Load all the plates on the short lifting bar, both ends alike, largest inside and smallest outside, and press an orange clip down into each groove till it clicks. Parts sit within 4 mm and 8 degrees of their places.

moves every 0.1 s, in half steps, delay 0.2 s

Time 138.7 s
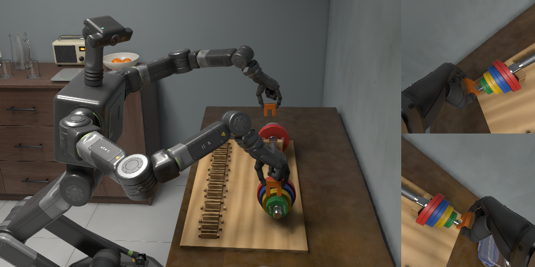C525 R549689567500600501599500489022t515525623i514579624m507545563r490543556l478542551e456663539 L566689716499600500401499511022t515475623i514421624m506455563r490457556l478459551e478654763

R498514499 L497514501
L497506501
R497500501 Lt505461483i509558473
hold
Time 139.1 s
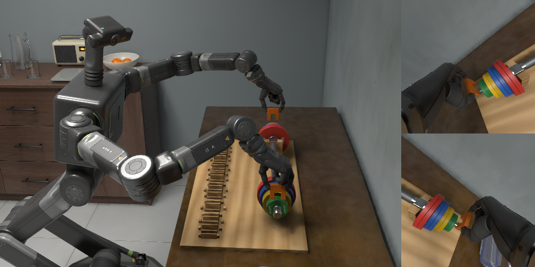C525 R551693567500600501599500489022t515525623i514579624m507545563r490543556l478542551e456665539 L567693715500600500401500511022t514474623i515420624m506455563r490457556l478459551e478655763

hold
R498498499
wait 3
R496498500 L496498500
Lt506462483i509557474
hold
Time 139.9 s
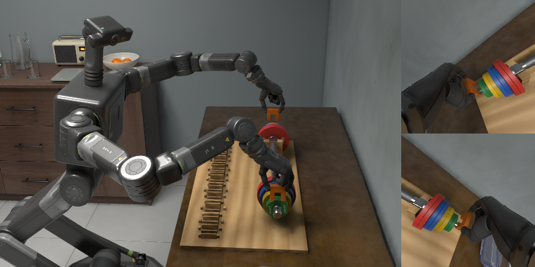C525 R551693567500600501599500489022t515525623i514579624m507545563r490543556l478542551e455665539 L568693715500600500401500511022t514474623i515420624m506455563r490457556l478459551e478655763

hold
R499510502501500503500 L498508499498496503500
R499524502502498504500 L499522497496494507500
R500534500 L499532497
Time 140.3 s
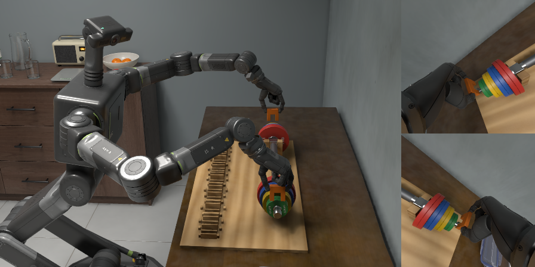C525 R550693567500600501599500489022t515525623i514579624m507545563r490543556l478542551e456665539 L567693715500600500401500511022t515475623i514421624m506455563r490457556l478459551e479656762

R498536499 L498534499499498502500
R497536501 L496536500e503508499
R497538501e498510499 L496538500
R497534501 L497534501
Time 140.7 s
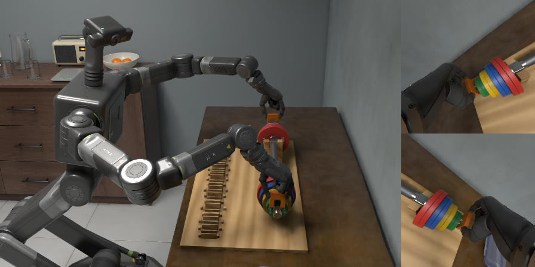C525 R550701567498600502599502490022t515525623i514579624m507545563r490543556l478542551e455669539 L567701715496600498400496508022t515475623i514421624m506455563r490457556l478459551e479658762

R496528500 L495532501
R493526500 L493528500
R492530502 L490532501
R492538502500500504500t504537484i510444475 L492540502t505461482i510559472
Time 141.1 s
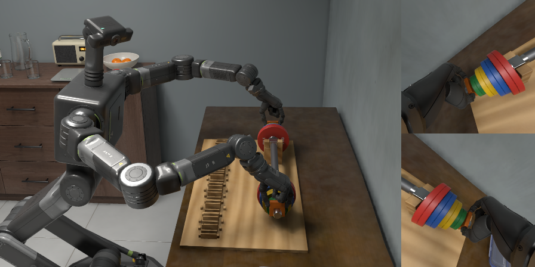C525 R550707567499600502599501490022t515525623i514579624m507545563r490543556l478542551e454670539 L567707715497600498400498508022t515474623i514420624m506455563r490457556l478459551e479660763

R492542502t506541480 L492546502t506459480i510557475
R495542501t507543477i512439471 Lt506459479i510559474
Rt508544475i513436468 Lt507457477i512564471
Rt507543475i513434468 L497534501t507457475i512566468
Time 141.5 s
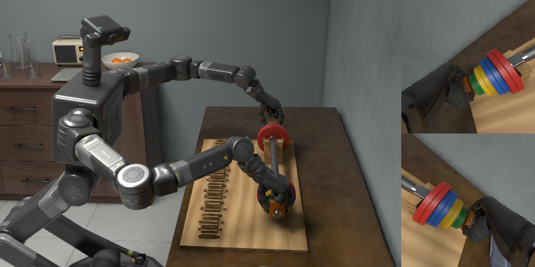C525 R549708567501600502599499490019t514530621i513584623m507545563r490543556l478542551e453672539 L566709715499600497400500508019t515470621i514416623m506455563r490457556l478459551e478661763

hold
R503530499t507541476 L502532501
R503520499 L503520502
R505510499 L504510500
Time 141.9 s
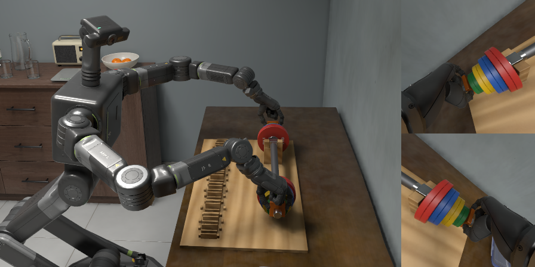C525 R549709567501600502599499490018t514533620i513587622m507545563r490543556l478542551e453672538 L566709715499600497400500508018t514467620i513413621m506455563r490457556l478459551e478662763

R505502499 L506502501
R505496499 L504494500t507460476i512567471
R505492499t507540477i512433471 L504490500t507460477i512566473
R504488500t507539478i512434473 L504488500t506462479i511564475
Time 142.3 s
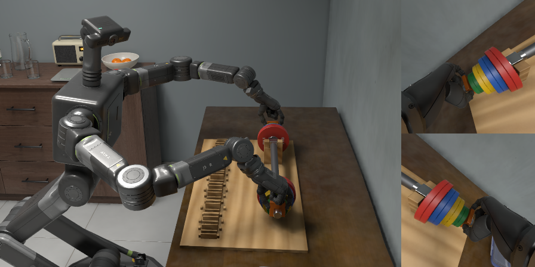C525 R549708567499600502599501490018t515533621i513586622m507545563r490543556l478542551e454671539 L566708715497600498400498508018t515467621i514414621m506455563r490457556l478459551e478661763

Rt506539479i511437475 Lt506463480i511562477
Rt505538480i510439477 Lt506464482i510560480
Rt506538480i510441478 Lt505464482i509557481
Rt506537481i510442480 Lt505464482i509556481
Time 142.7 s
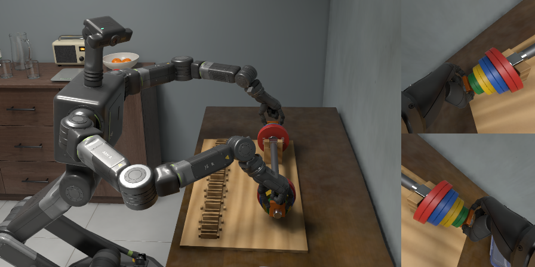C525 R549708567498600502599503490019t515530622i514584622m507545563r490543556l478542551e454671539 L566708715496600498400496508019t515470622i513416622m506455563r490457556l478459551e479661763

R500492500t504529487i507455489 Lt504472488i506543490
R500494500t501511497i502484499 Lt501489497i501515499
R498496499t500501500i501501500 L497496501t499499500i499499500
R496498500t500501499i501504499 L496498500t500499499i500496499
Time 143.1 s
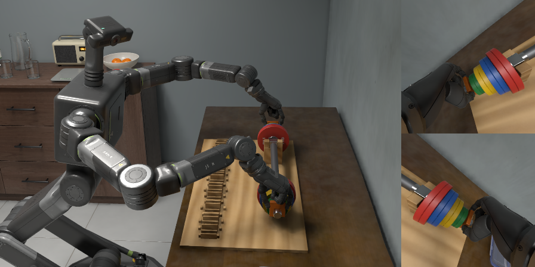C525 R550708567498600502599502490021t515528622i513583623m507545563r490543556l478542551e454671539 L567708715497600498400497508021t515472623i514418624m506455563r490457556l478459551e478660763

Rt500501499i500504499 L496500500t500499499i500496499
Rt500500499i500503499 L497500501t500500499i500497499
R500496500t500494500i500505500m500500502r500499501l500499501 L500496500t500506500i500495500m500500502r500501502l500501501
R500482500t500479502i501509502m500499506r500498504l500500503 L499482502t500520501i500491502m500501506r500503503l501502503
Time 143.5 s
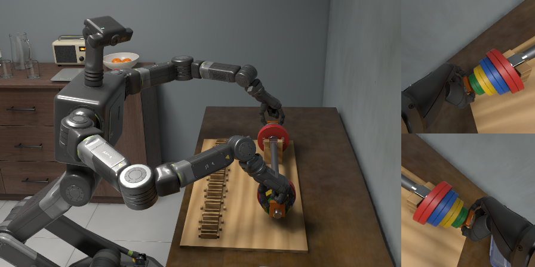C525 R550708567498600502599502490024t515527622i513587623m507545563r490543556l478542551e454671539 L567707715497600498400497508024t515473623i514413623m506455563r490457556l478459551e478660763

R497466498t500475502i501512503r500499503l500499504 L498466503t500524501i501488502r500502506l501502505
R490446494t500482501i501507502m500500506r500499507l501497504 L493446508t500518501i501493501m500500506r500501504
R482434491i501500500m500500506r500499505l501498505 L486434512i501499501m500500506
R473430491i501496500r500499505 L475430515i500503501r500499504l500500502e486470515
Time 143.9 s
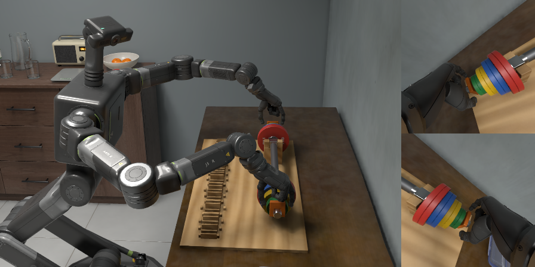C525 R550703567498600502599502490051t515506624i514599625m507544568r490541560l478541554e454668538 L567703715497600498400497508050t515493624i514402625m506456568r490460560l479461555e478658763

R463438492i500496500r500500502e482472483 L466438514i500504500r500500504
R460448493i500496500r500500502l500500502 L463448515i500505500m500500501r500499503l500500502
R462458494i500496500 L464458513i500504500m500500501r500500502l500500502
R470470496 L472470511
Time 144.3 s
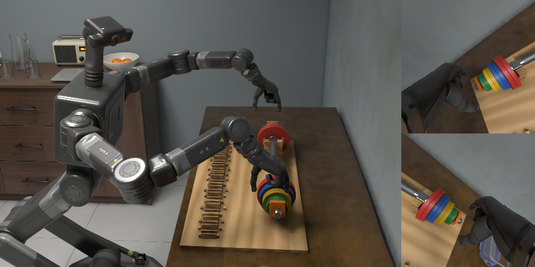C525 R543689565498600501599502490053t515502624i515595625m507544574r490540565l478539558e450663535 L561689718497600498400497508053t515498624i515405625m506456573r490460565l478461557e474653767

R480480498 L481480508
R489490498m500500501 L491490504
Rl501500500
hold
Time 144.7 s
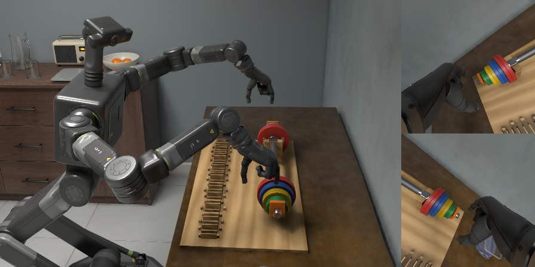C525 R538684564498600502599502490051t515502624i515592625m507544574r490540566l478539560e448661533 L556683720497600498400497508051t515498624i515408626m506456574r490459566l478461559e472652770

hold
hold
hold
hold
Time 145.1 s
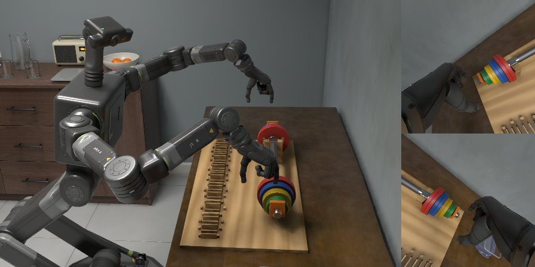C525 R538683564498600502599502490051t515502624i515592625m507544575r490540566l479539560e448661533 L556683720496600498400497508051t515498624i515408626m506456574r490459566l478461559e472652770

hold
hold
hold
hold
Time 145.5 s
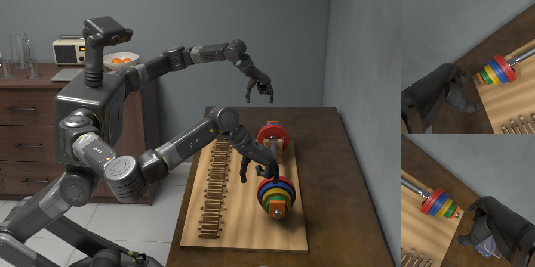C525 R538683564498600502599502490051t515502624i515592625m507544575r490540566l479539560e448661533 L556683720496600498400497508051t515498624i515408626m506456574r490459566l478461559e472652770

hold
hold
hold
hold
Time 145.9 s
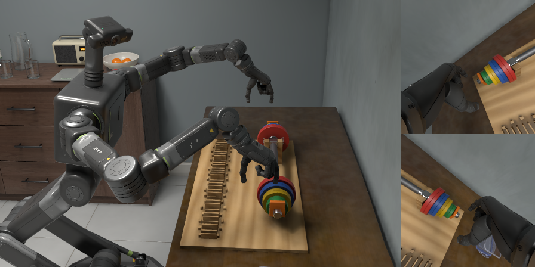C525 R538683564498600502599502490051t515502624i515592625m507544575r490540566l479539560e448661533 L556683720496600498400497508051t515498624i515408626m506456574r490459566l478461559e472652770

done
